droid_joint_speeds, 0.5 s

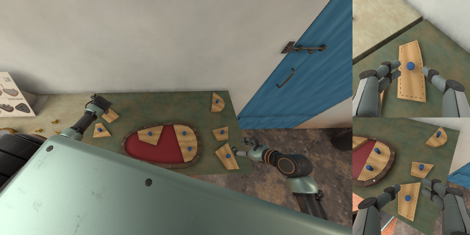R joints -23 34 127 48 -63 62, 400 -220 161, 44 44 -78, 70 -71 0, 44, tips 0 -31 146, 12 30 147, -12 29 146. L joints -8 42 87 6 -66 164, 433 617 77, 25 56 -79, 91 -42 -1, 44, tips 0 31 145, 12 -30 147, -12 -30 146. Torso joints 830. Base. Camera 117 20 776, 49 14 -86, 28 -96 0

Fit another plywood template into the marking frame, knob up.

[0.00, 0.00, 0.00, 0.00, 0.00, 0.00, 0.66, 0.000, 0.000, 0.000, 0.000, 0.000, 0.000, 0.000, 0.000, 0.000, 0.01, 0.00, -0.02, 0.01, 0.01, -0.01, 0.65, 0.000, 0.000, 0.000, 0.000, 0.000, 0.000, 0.000, 0.000, 0.000, 0.000, 0.000, 0.000, 0.000]
